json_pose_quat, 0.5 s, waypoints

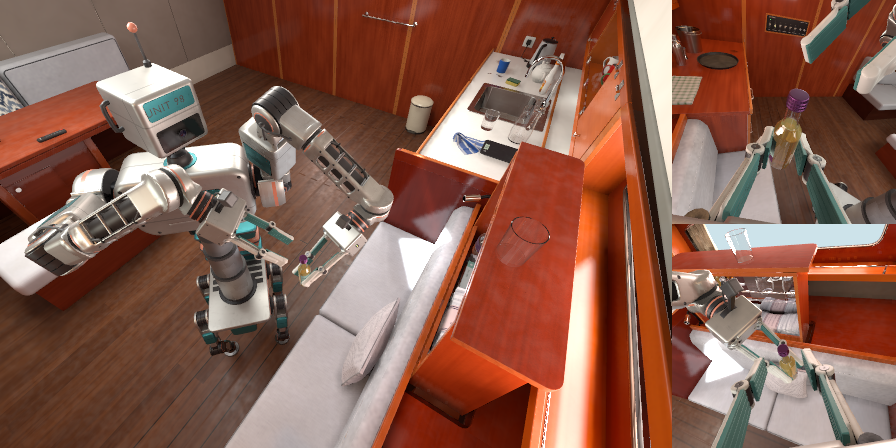R 484 273 272, 27 74 -61, 94 -34 0, 51. L 500 319 165, 37 -80 -47, -91 -42 0, 29. Camera 914 285 842, -63 17 -76, 23 97 3
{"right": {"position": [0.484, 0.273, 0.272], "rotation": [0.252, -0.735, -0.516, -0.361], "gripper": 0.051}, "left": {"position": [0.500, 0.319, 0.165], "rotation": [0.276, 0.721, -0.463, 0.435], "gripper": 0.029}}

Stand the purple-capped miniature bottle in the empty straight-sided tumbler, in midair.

{"right": {"position": [0.497, 0.314, 0.240], "gripper": 0.046}, "left": {"position": [0.501, 0.320, 0.165], "rotation": [0.276, 0.723, -0.460, 0.435], "gripper": 0.018}}
